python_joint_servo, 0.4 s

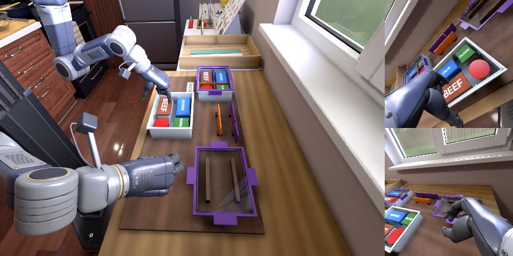R joints 75 4 -48 101 54 -82 -8, 441 -191 146, 0 71 -71, 100 0 0, 20, tips 15 29 125, 23 64 125, 6 64 125, -10 40 66, -22 39 60. L joints 16 -6 -36 115 -19 -87 15, 364 132 90, -19 13 -97, -98 -2 19, 66, tips 14 13 123, 15 -92 127, 6 -43 74, -10 -40 66, -22 -39 60. Torso joints 731. Base. Camera 529 -444 513, -4 70 -71, 100 3 -3
right.servo_j([1.301, 0.069, -0.830, 1.768, 0.949, -1.424, -0.133])
right.gripper.move(0.020)
right.move_thumb(0.015, 0.029, 0.125)
right.move_index(0.023, 0.064, 0.125)
right.move_middle(0.006, 0.064, 0.125)
right.move_ring(-0.010, 0.040, 0.066)
right.move_little(-0.022, 0.039, 0.060)
left.servo_j([0.274, -0.113, -0.637, 2.007, -0.330, -1.517, 0.261])
left.gripper.move(0.066)
left.move_thumb(0.014, 0.013, 0.123)
left.move_index(0.015, -0.092, 0.127)
left.move_middle(0.006, -0.043, 0.074)
left.move_ring(-0.010, -0.040, 0.066)
left.move_little(-0.022, -0.039, 0.060)
torso.move(0.731)
base.move(0.000, 0.000, 0.000)

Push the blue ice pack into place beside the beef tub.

right.move_thumb(0.015, 0.030, 0.124)
right.move_index(0.024, 0.065, 0.125)
left.servo_j([0.303, -0.067, -0.582, 2.017, -0.308, -1.334, 0.185])
left.gripper.move(0.070)
left.move_thumb(0.015, 0.012, 0.123)
left.move_index(0.015, -0.105, 0.124)
left.move_middle(0.006, -0.043, 0.073)
left.move_ring(-0.010, -0.040, 0.065)
left.move_little(-0.021, -0.039, 0.060)
